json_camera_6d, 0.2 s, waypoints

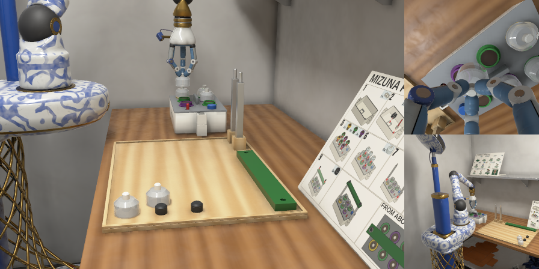R -66 -209 1472, -2 96 27, 86 -13 49, 9, tips 0 -12 146, 11 7 145, -11 7 145. Base. Camera 394, 0 -96 -28
{"arm": {"position": [-0.066, -0.209, 1.472], "rotation": [-0.510, -0.242, 0.825, 0.860, -0.127, 0.495], "gripper": 0.009, "thumb": [0.000, -0.012, 0.146], "index": [0.011, 0.007, 0.145], "middle": [-0.011, 0.007, 0.145]}, "base": [0.000, 0.000, 0.000]}

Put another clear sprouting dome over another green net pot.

{"arm": {"position": [-0.063, -0.205, 1.510], "rotation": [-0.512, -0.248, 0.823, 0.859, -0.131, 0.495], "gripper": 0.000, "thumb": [0.000, -0.004, 0.142], "index": [0.002, 0.002, 0.140], "middle": [-0.003, 0.001, 0.140]}, "base": [0.000, 0.000, 0.000]}
